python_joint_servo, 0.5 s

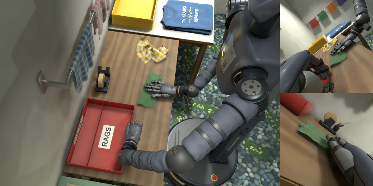R joints -13 16 -49 86 -77 -54 104, 366 -101 740, 47 -7 -88, 87 -13 48, 30, tips 56 104 74, 27 144 97, 4 153 102, -17 142 101, -40 123 85. L joints 68 44 -122 66 2 60 45, 452 191 871, -5 -50 -87, 9 86 -50, 10, tips 15 -35 125, 21 -60 125, 4 -60 125, -13 -60 122, -28 -62 109. Torso joints 825. Base. Camera 427 765 2099, 3 -54 -84, -99 -10 3
right.servo_j([-0.233, 0.273, -0.856, 1.494, -1.349, -0.940, 1.815])
right.gripper.move(0.030)
right.move_thumb(0.056, 0.104, 0.074)
right.move_index(0.027, 0.144, 0.097)
right.move_middle(0.004, 0.153, 0.102)
right.move_ring(-0.017, 0.142, 0.101)
right.move_little(-0.040, 0.123, 0.085)
left.servo_j([1.189, 0.775, -2.134, 1.160, 0.039, 1.053, 0.784])
left.gripper.move(0.010)
left.move_thumb(0.015, -0.035, 0.125)
left.move_index(0.021, -0.060, 0.125)
left.move_middle(0.004, -0.060, 0.125)
left.move_ring(-0.013, -0.060, 0.122)
left.move_little(-0.028, -0.062, 0.109)
torso.move(0.825)
base.move(0.000, 0.000, 0.000)

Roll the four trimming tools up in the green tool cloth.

right.servo_j([-0.229, 0.269, -0.858, 1.475, -1.358, -0.940, 1.831])
right.move_ring(-0.017, 0.142, 0.100)
left.servo_j([1.189, 0.774, -2.134, 1.158, 0.040, 1.054, 0.784])
left.move_thumb(0.015, -0.034, 0.125)
left.move_index(0.021, -0.059, 0.125)
left.move_ring(-0.013, -0.061, 0.122)
left.move_little(-0.028, -0.063, 0.109)
